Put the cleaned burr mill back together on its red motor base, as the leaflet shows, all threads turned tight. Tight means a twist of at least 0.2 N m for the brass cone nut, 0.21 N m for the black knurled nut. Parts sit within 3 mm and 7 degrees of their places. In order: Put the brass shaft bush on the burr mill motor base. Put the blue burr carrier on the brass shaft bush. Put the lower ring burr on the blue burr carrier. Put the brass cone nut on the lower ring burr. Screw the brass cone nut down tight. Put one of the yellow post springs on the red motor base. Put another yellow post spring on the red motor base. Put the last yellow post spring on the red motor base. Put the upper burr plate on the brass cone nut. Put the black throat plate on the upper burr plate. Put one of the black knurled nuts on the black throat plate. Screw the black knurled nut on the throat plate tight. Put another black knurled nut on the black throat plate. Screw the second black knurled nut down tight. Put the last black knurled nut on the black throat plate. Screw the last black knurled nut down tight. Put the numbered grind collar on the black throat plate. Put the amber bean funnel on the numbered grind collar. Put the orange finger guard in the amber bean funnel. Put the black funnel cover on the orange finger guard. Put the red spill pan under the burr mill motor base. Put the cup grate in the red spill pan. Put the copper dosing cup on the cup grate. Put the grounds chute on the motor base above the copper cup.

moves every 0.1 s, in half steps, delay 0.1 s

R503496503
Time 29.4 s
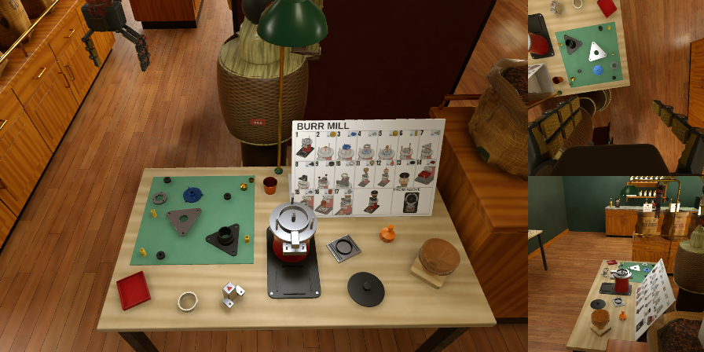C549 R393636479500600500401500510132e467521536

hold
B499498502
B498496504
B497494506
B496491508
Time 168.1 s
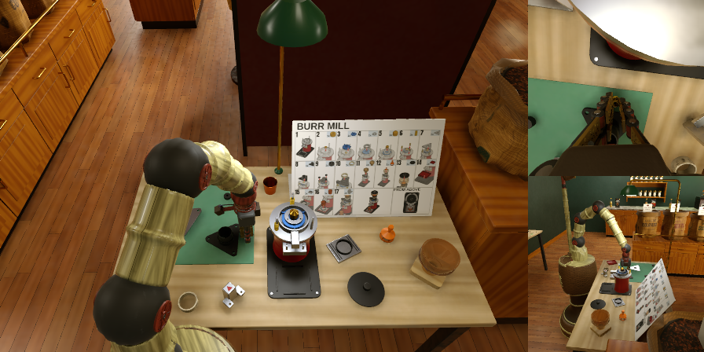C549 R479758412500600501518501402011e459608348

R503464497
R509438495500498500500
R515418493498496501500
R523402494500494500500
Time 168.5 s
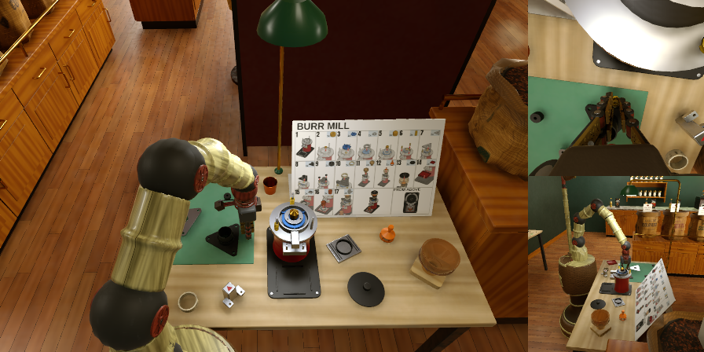C549 R481750412500600501519501402011e459605344

R528398493499494498500
R529396492499494498500
R531396493498494501500
R531394493498494501500
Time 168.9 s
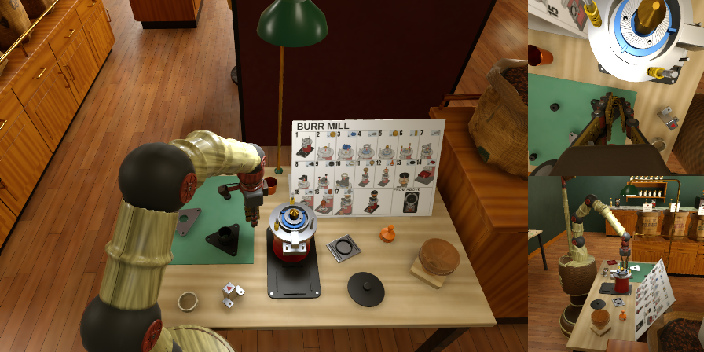C549 R486729410500600501523501403011e457597333

R532394492499494498500
R541402487499492498500
R553410485500490500500
R561428486498490501500
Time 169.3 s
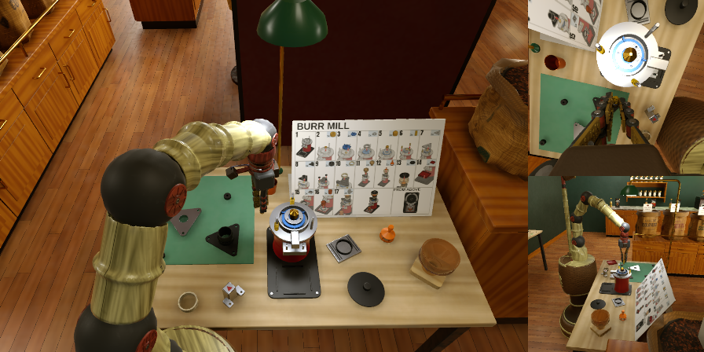C549 R494708408500600501528501404011e455591324

R569448483500488500500
R580472478499484498500
R589486476499482498500
R589494476500482500500
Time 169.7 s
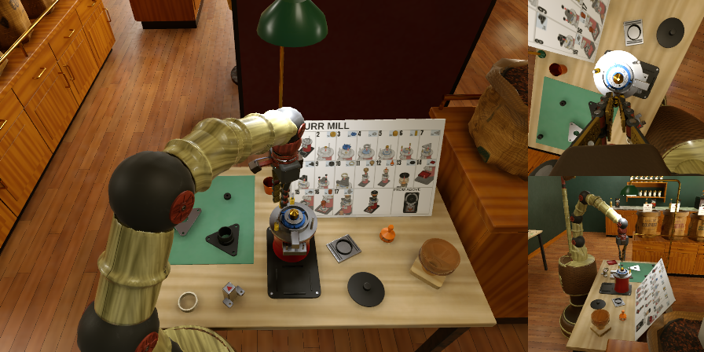C549 R510699405499600501538501407011e459590322

R580496478502484499500
R564498481500488497500
R550500485500490497500
R534506488502492499500
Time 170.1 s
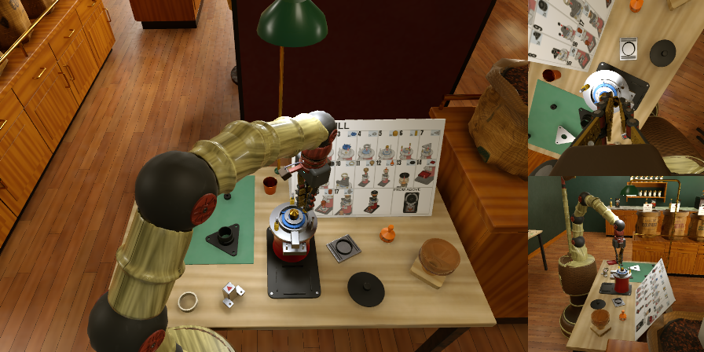C549 R525698401498600501547502412011e466592323

R522510492
R511508494500498497500
R505504496499498498500
R500500497
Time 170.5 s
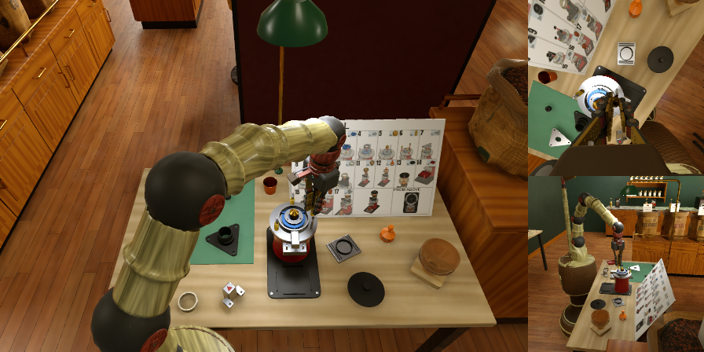C549 R531701400499600502550502414011e468593324

hold
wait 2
R500498497
R502502496
R502506496499500498500
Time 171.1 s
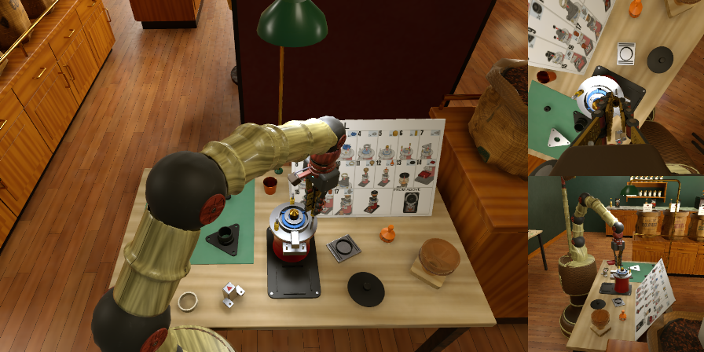C549 R531701400499600501551501414011e469593325

R501508494
R499508496
R497506497
R499506498
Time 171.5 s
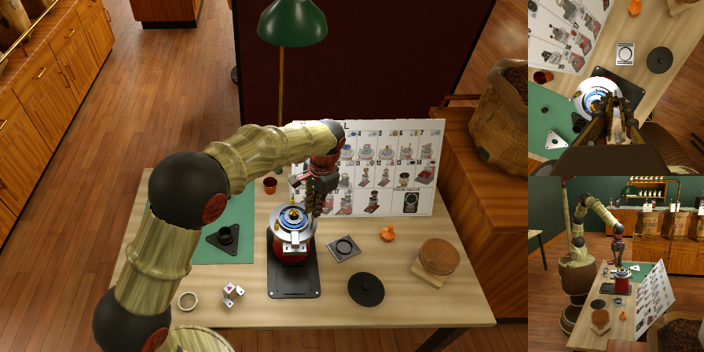C549 R531704399500600500551500414011e469594325

R499508498
R500508497
R499508496
R499506496
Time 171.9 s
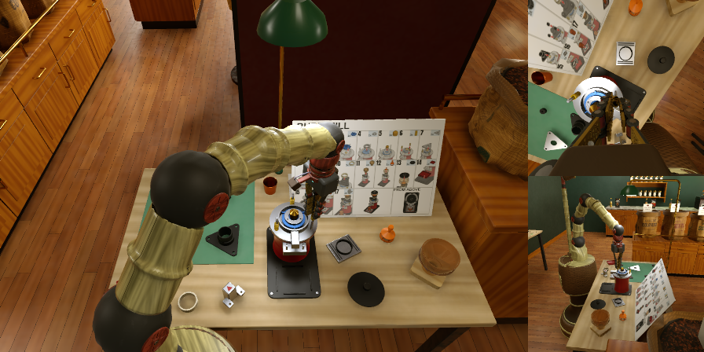C549 R531706400500600500551500414011e470594326

R497506497
R499506498
R499508498
R500508497
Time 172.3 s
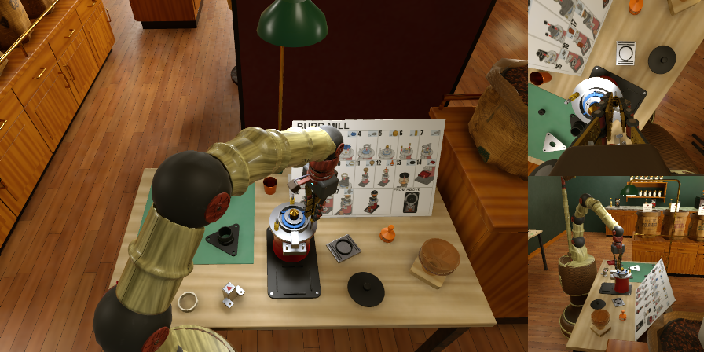C549 R531708399500600500551500414011e470595327

R499508496
R499508496
R497508497
R497508497
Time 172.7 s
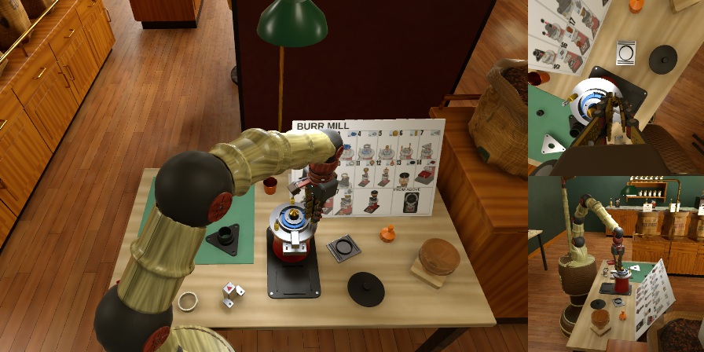C549 R531710399500600500551500414011e471595327

R500508497
R500508497
R500508497
R499508498
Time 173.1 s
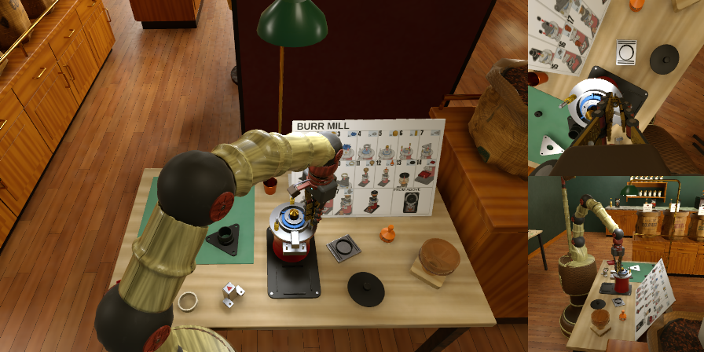C549 R531713399500600500551501414011e472596328

R499506498
R499506496
R499506496
R499508496
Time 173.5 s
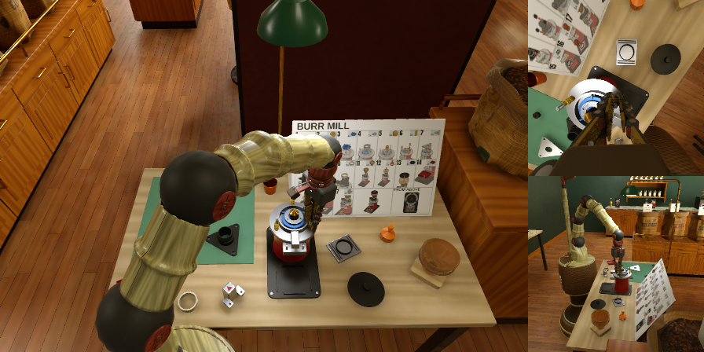C549 R531715399500600500551500414011e472596329

R499508498
R499508498
R500508497
R500506497
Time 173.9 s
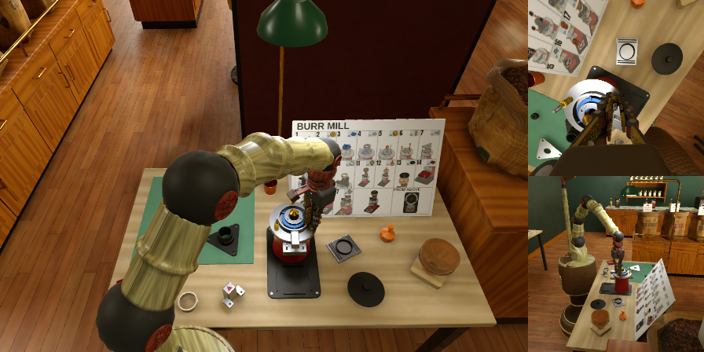C549 R531718399500600500551500414011e473597329

R499506496
R497504497
R499502498
hold
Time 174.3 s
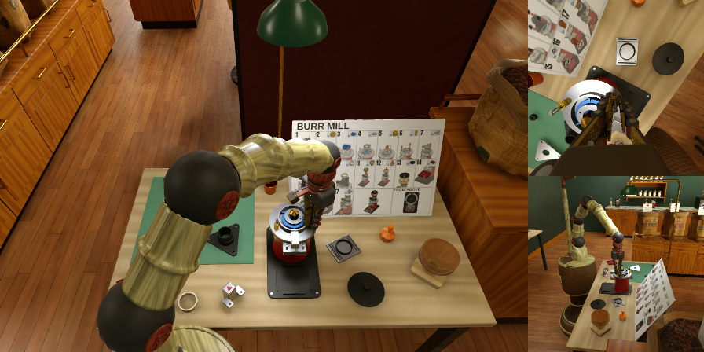C549 R531719399500600501551501414011e473598330

hold
R499498498
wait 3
R499496496
hold
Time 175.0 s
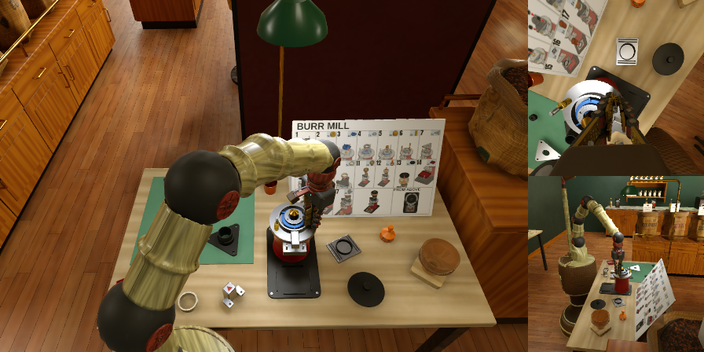C549 R531719400500600500551500414011e473598330

hold
R499496498
R499496498500500500511
hold
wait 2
